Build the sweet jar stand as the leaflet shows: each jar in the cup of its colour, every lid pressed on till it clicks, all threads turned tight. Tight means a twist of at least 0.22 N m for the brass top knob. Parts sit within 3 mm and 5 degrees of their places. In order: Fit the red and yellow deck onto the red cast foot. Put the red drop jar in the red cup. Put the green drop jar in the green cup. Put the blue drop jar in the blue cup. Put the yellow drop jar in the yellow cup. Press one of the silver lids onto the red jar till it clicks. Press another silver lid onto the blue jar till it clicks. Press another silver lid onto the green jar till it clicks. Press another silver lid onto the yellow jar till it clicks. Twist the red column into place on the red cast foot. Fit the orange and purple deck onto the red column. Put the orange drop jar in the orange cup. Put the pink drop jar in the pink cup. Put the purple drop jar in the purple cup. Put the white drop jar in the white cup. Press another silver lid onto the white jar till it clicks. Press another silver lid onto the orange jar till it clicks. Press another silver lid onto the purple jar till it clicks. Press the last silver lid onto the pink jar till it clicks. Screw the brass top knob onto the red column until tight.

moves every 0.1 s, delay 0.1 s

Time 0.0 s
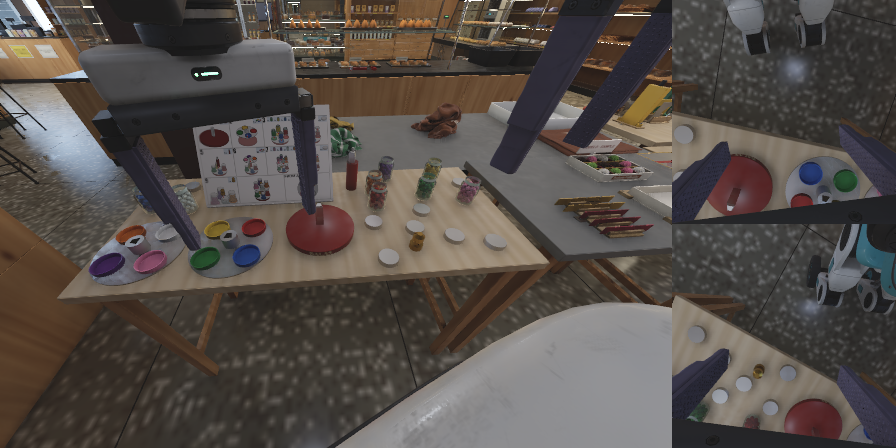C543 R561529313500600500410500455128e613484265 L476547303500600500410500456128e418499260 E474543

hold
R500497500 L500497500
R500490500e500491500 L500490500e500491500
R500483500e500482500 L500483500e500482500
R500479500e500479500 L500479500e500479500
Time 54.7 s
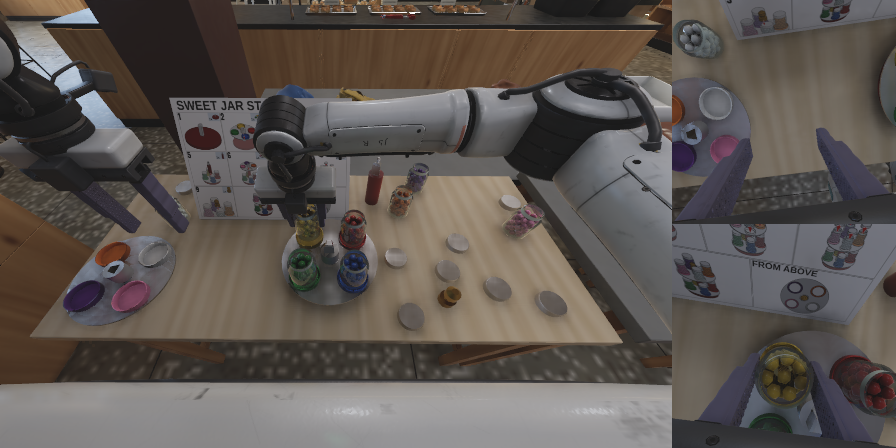C552 R485603332499597524600500501056e559530307 L423580311500600500600500501076e371518257 E500553

hold
R500505501
R500511501
R500513500
R500511500
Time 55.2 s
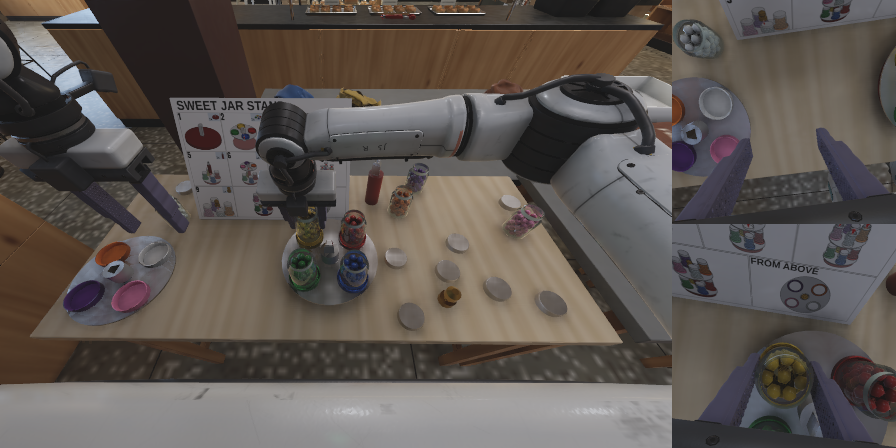C552 R485606332500597524600500501056e559533307 L423580311500600500600500501076e371518257 E500553

R500507499
R500502499
hold
hold
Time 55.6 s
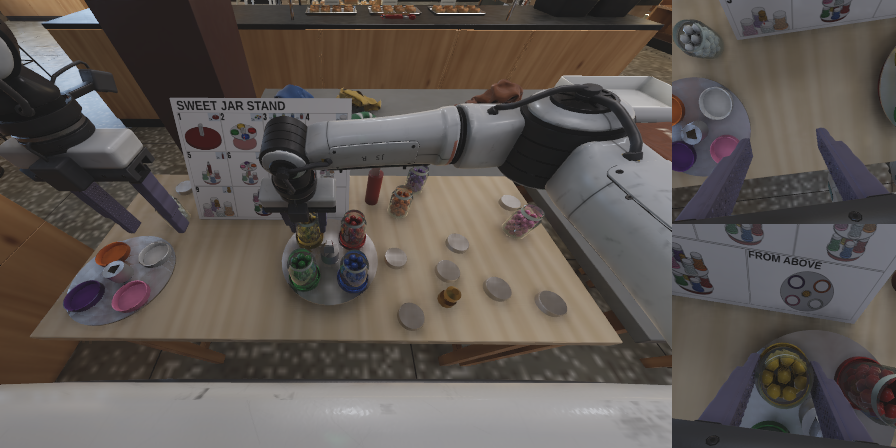C552 R485608332500597524600500501056e559533307 L423580311500600500600500501076e371518257 E500553

R500501500500500500516
hold
hold
hold
hold
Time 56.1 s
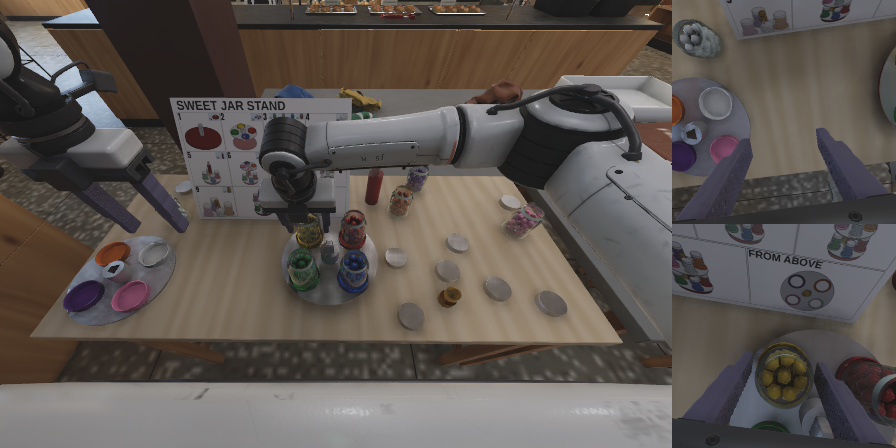C552 R485608332500597524600500501072e559534307 L423580311500600500600500501076e371518257 E500553

hold
R500495500
R500487500
R502474500500501500500
R505461499499502500500
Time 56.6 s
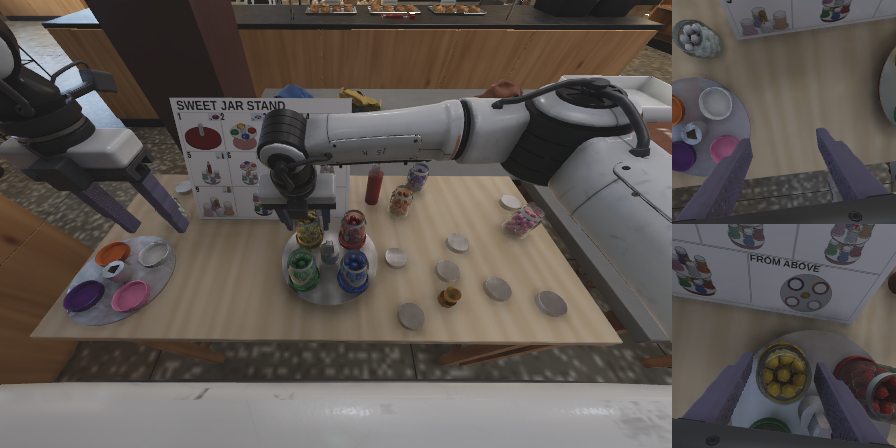C552 R485602332500597524600500500072e560530307 L423580311500600500600500501076e371518257 E500553

R514455497498506500500
R526457494497511500500
R539465491495516500500
R552476488493521501500
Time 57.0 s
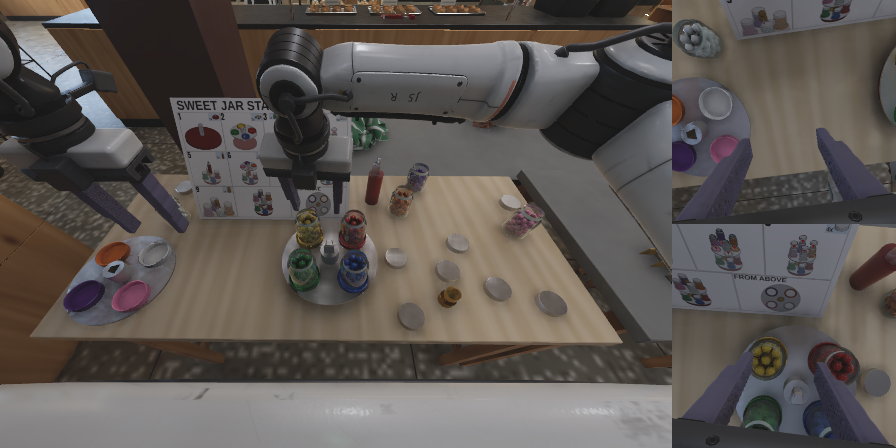C552 R493586330502598521599501488072e565523306 L423580311500600500600500501076e371518257 E500553

R560488486492525502500e550494490
R563499485491527502500
R560511485492526503500
R554525486493523503500
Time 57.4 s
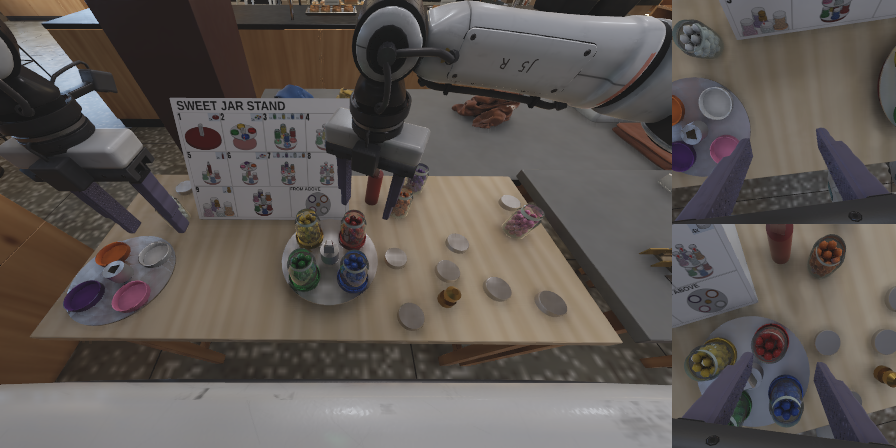C552 R519582324503600509588501453072e586521302 L423580311500600500600500501076e370518257 E500553

R545539489494519502500
R532551492496514502500
R520555495497509501500
R511551497498505500500
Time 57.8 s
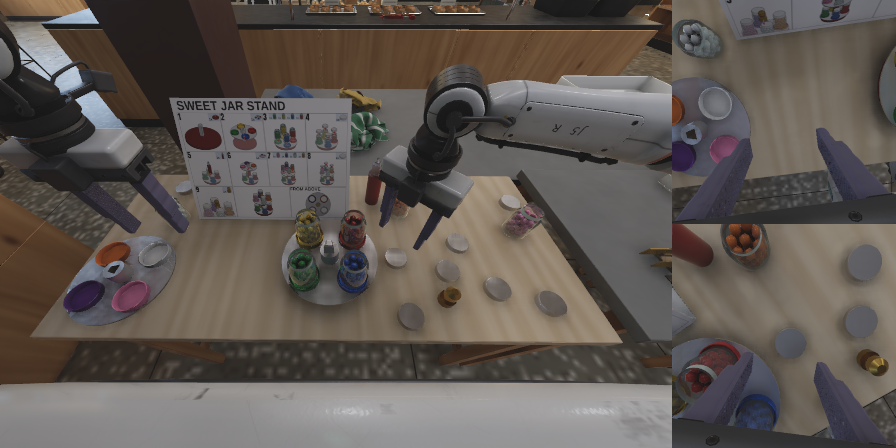C552 R536600320500600501573501432072e605531293 L423580311500600500600500501076e370518257 E500553

R504541499
R501529500
R500516500
R500506500
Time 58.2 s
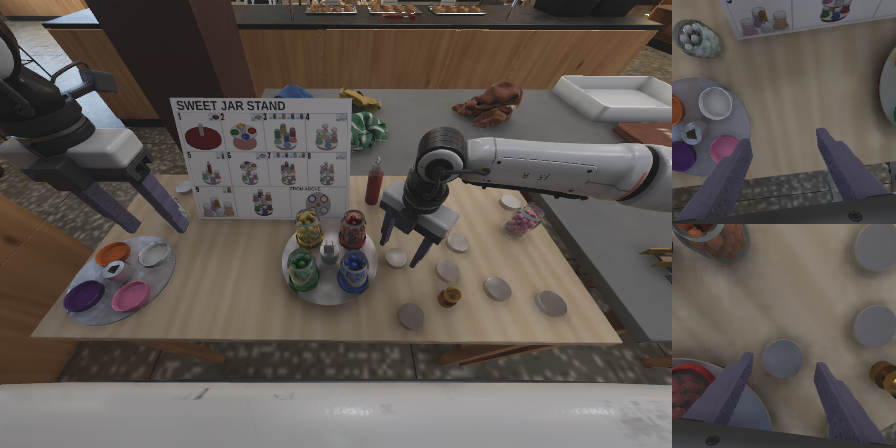C552 R538616319500600500571499430072e607540292 L423580311500600500600500501076e371518257 E500553

hold
hold
R500506501
R500513501
R500516501e498504501
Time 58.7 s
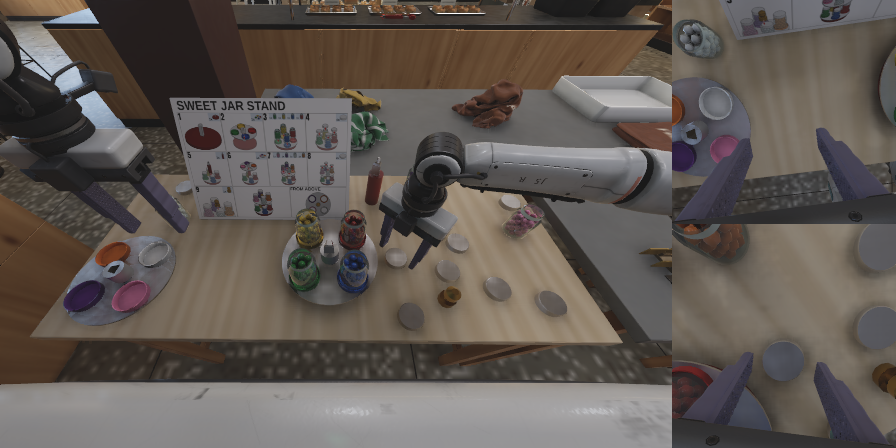C552 R538618320500600500571500430072e607541292 L423580311500600500600500501076e371518257 E500553

R500514501
R500507501
hold
R500500500
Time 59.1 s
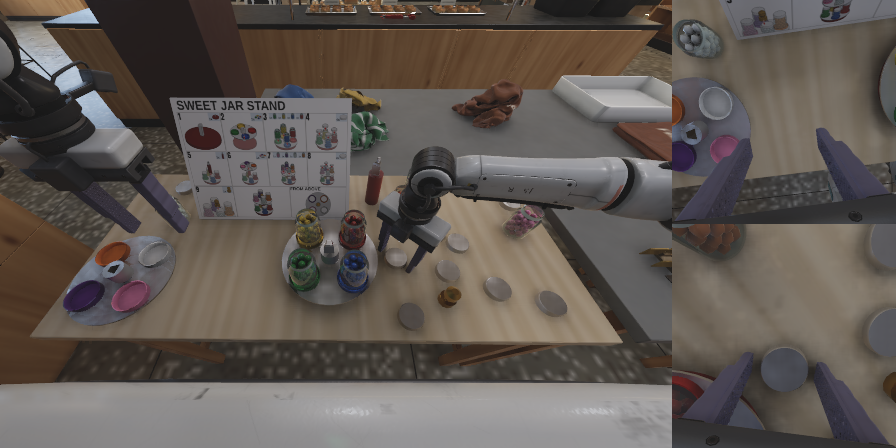C552 R538623320500600500571500430072e606542292 L423580311500600500600500501076e371518257 E500553

R500500500500500501460
R500500500500500501460
R500500500500500500460
hold
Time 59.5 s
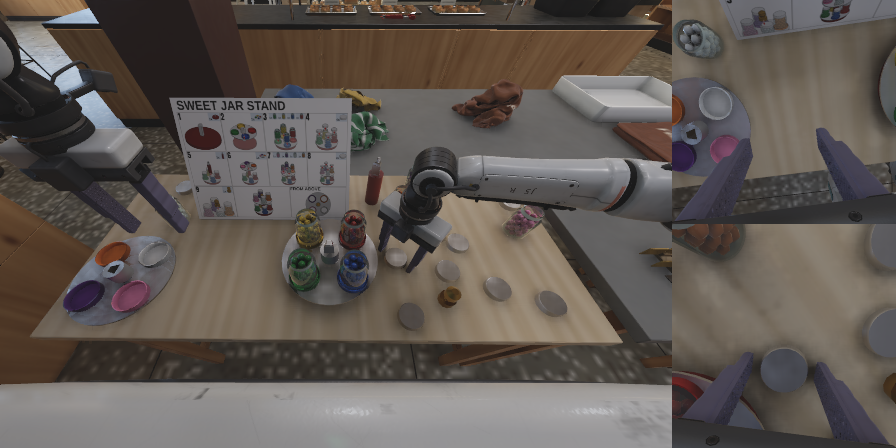C552 R538624320499600500571500430072e607543292 L423580311500600500600500501076e371518257 E500553

hold
R500500500500500500460
R500500500500500500490
R500500500500500500490
R500500500500500500490
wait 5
R500491500
R500480500
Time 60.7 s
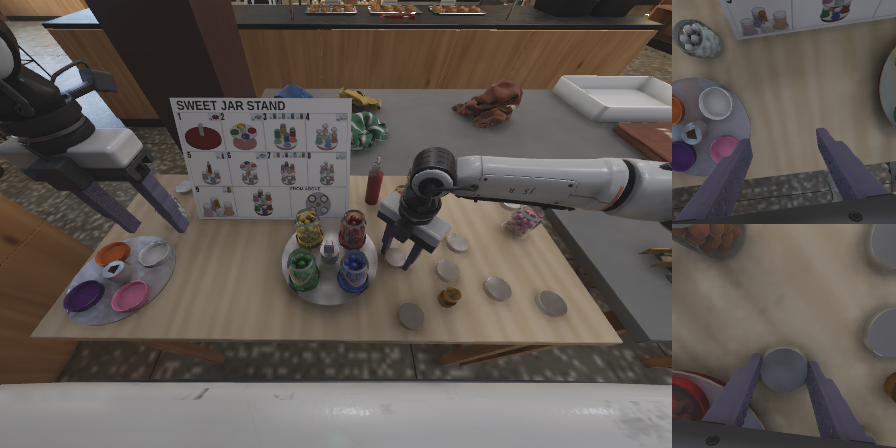C552 R538624320500600500571500430053e607543292 L423580311500600500600500501076e371518257 E500553

R499466500
R496454501
R489445504
R481442507
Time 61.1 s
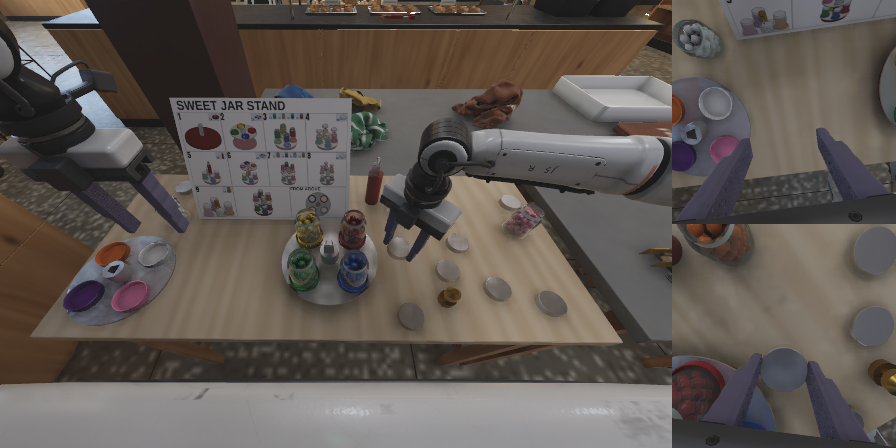C552 R537609320500600500571501430053e607537292 L423580311500600500600500501076e370518257 E500553

R470447512e470471517
R461456515
R459470515
R463485513
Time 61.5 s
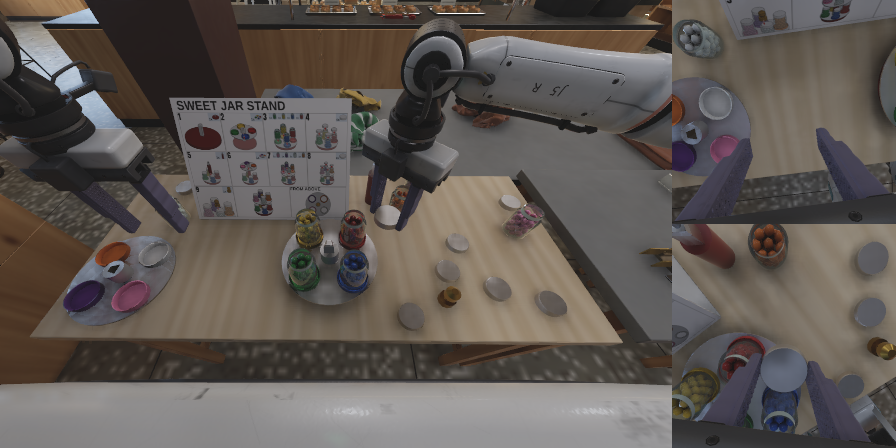C552 R523585326500600499571499430053e590523301 L423580311500600500600500501076e371518257 E500553

R472503511
R481517508
R490522504
R496519501
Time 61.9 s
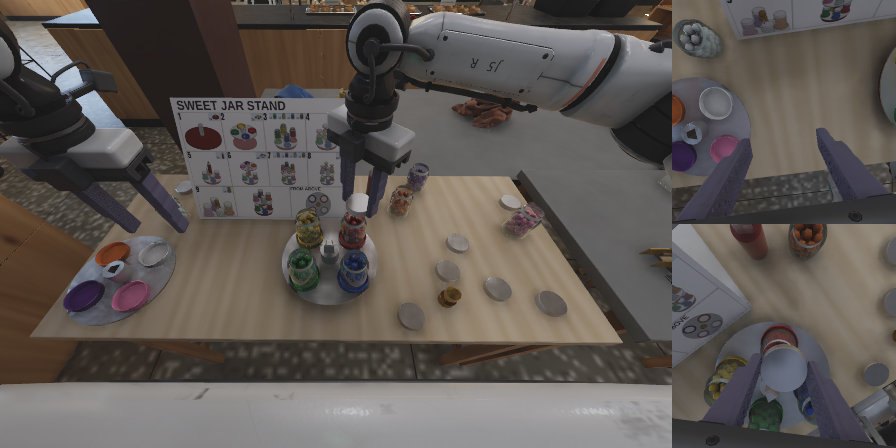C552 R512587330500600499571499430053e582526304 L423580311500600500600500501076e371518257 E500553

R499511500
R500504500
hold
hold
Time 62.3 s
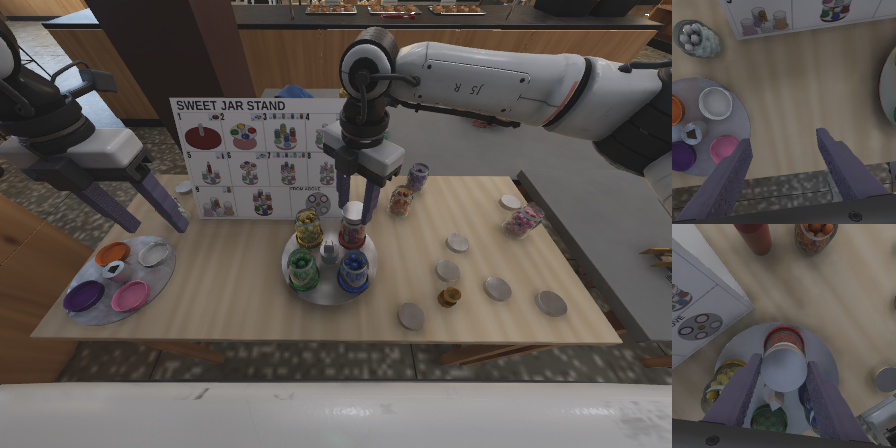C552 R511591330500600500571500430053e582527304 L423580311500600500600500501076e371518257 E500553

R500505500
R501509500
R501511500
R500510500
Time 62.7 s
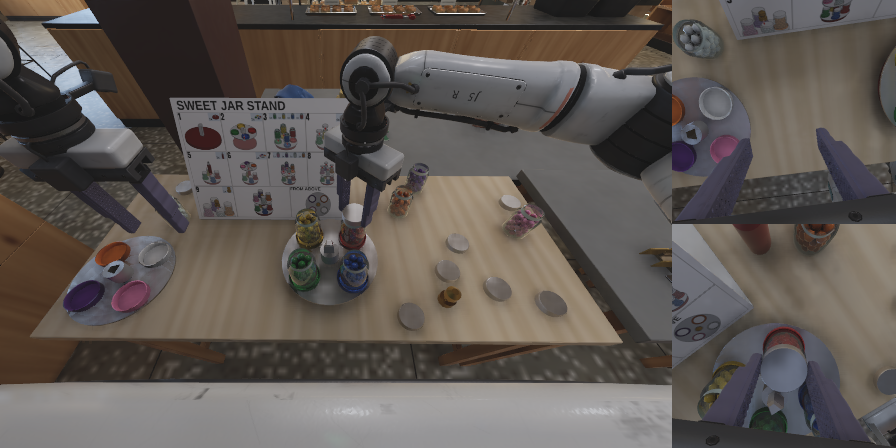C552 R511595330500600500571500430053e582529304 L423580311500600500600500501076e371518257 E500553

R500510500
R500509500
R500509500
R500511500
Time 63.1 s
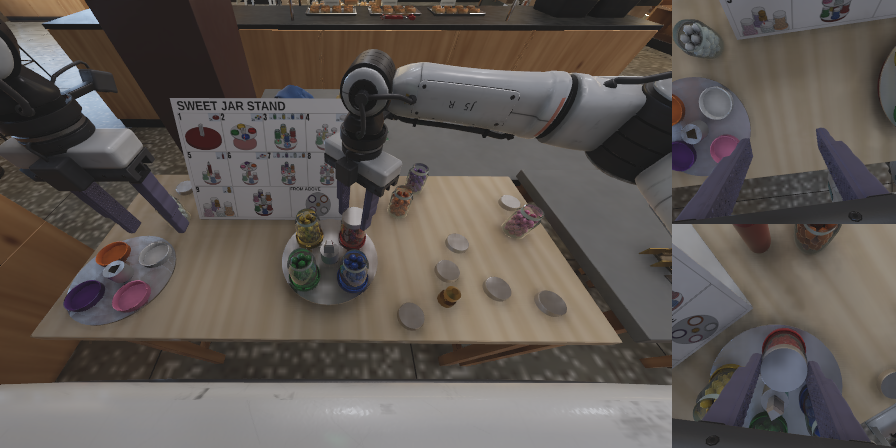C552 R511597330500600500571500430053e582530304 L423580312500600500600500501076e370518258 E500553

hold
hold
R500507500
R500504500
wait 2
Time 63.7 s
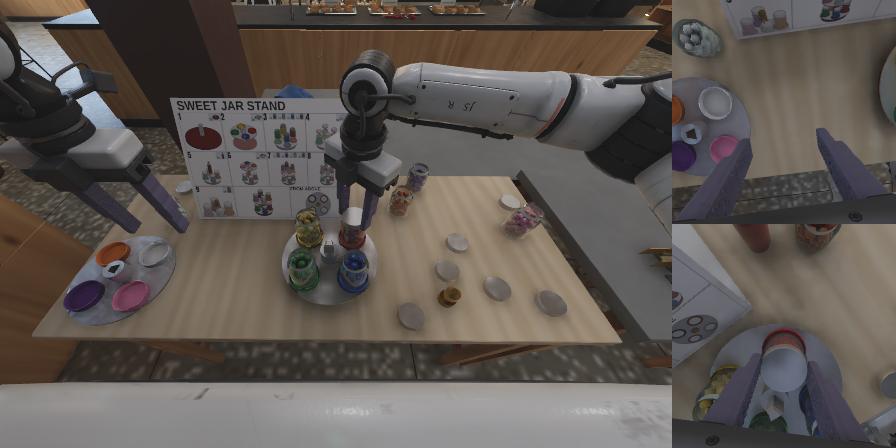C552 R511597330500600500571500430053e582530304 L423580311500600500600500501076e370518257 E500553

R500500500
hold
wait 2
R500500500500500500515
hold
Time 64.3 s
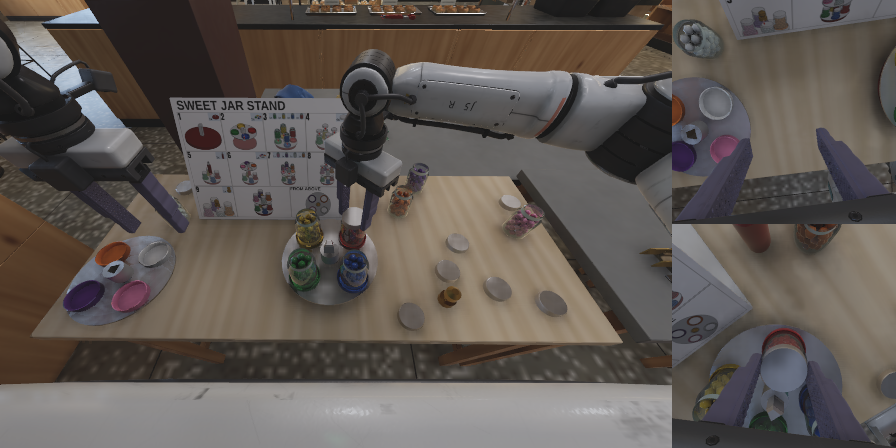C552 R511597330500600500571500430053e582530304 L423580311500600500600500501076e371518257 E500553

hold
hold
hold
hold
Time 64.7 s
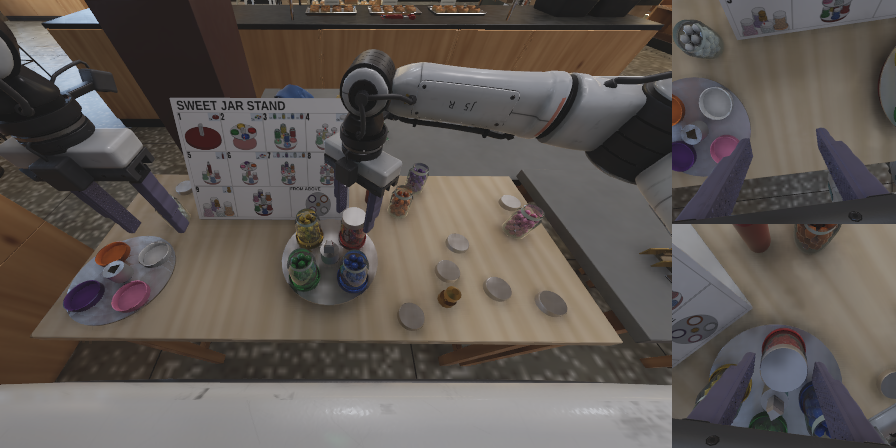C552 R511597330500600500571500430068e582530304 L423580311500600500600500501076e371518257 E500553

hold
R500494500
R501487500
R504479494500497500500
R508475487500494500500
R516480476500488500500
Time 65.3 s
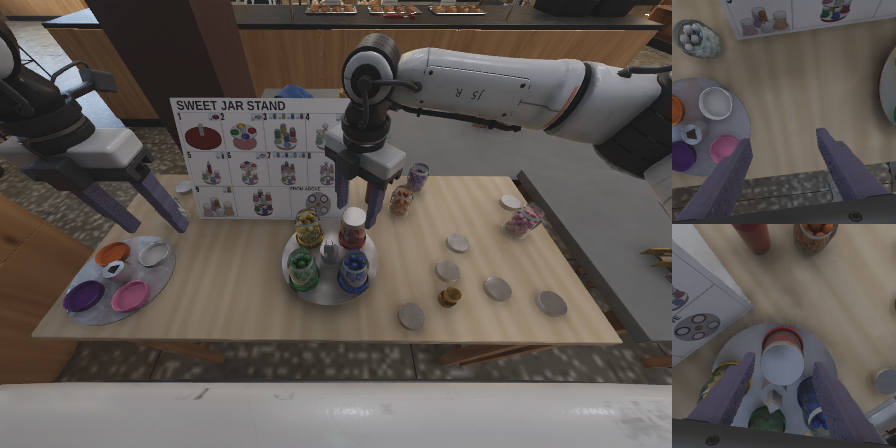C552 R512591329500600500573500431068e583527303 L423580311500600500600500501076e371518257 E500553

R524490464500482500506
R530498455500477500500
R533503448499474500500
R534511446499474499500
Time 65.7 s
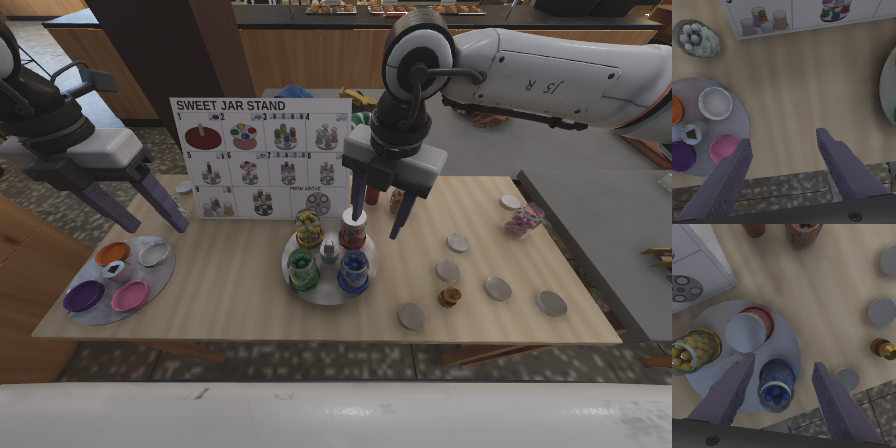C552 R522586314499600501588501452072e595525299 L423580311500600500600500501076e371518257 E500553

R534519448499474499500
R529532455499477499500
R523544464499482500500
R516549475499488500500
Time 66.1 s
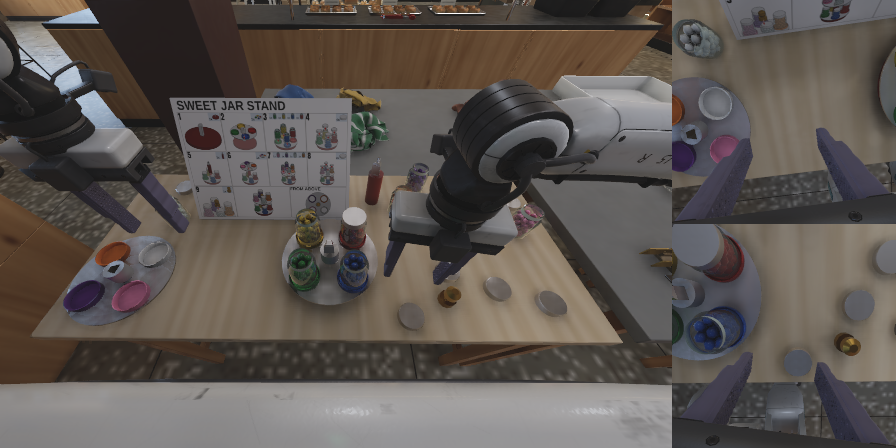C552 R536594293500600501599500487074e611531289 L423580311500600500600500501076e370518257 E500553

R509547485499493500500e508522491
R504537493499496499500
R502525497
R500513499500500500500
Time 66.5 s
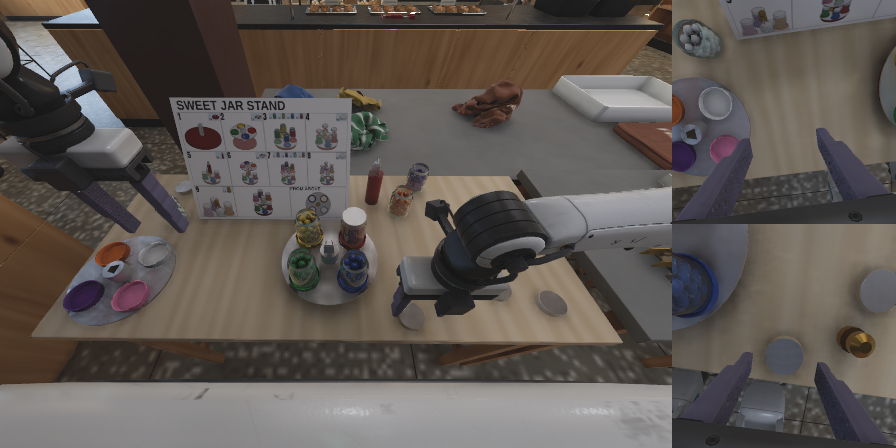C552 R540614285500600500600500501074e615540285 L423580311500600500600500501076e370518257 E500553

R500505500
hold
hold
R500506500
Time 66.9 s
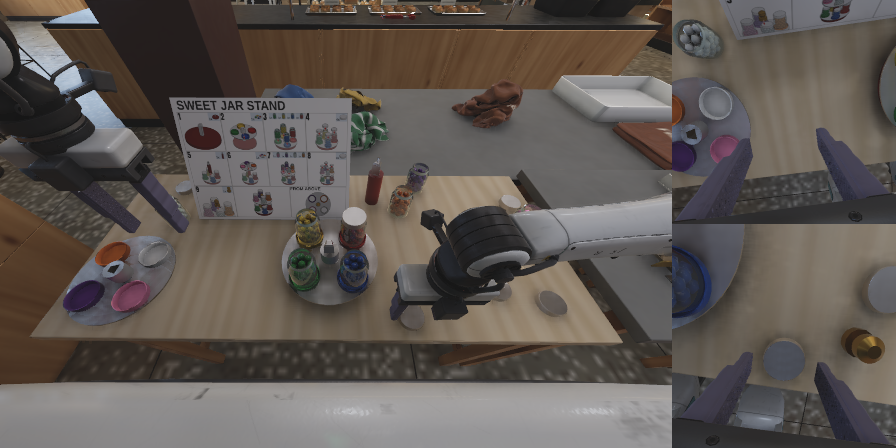C552 R541617285500600500600500501074e615542284 L423580311500600500600500501076e371518257 E500553

R500513501
R500515501
R500513501
R500508500
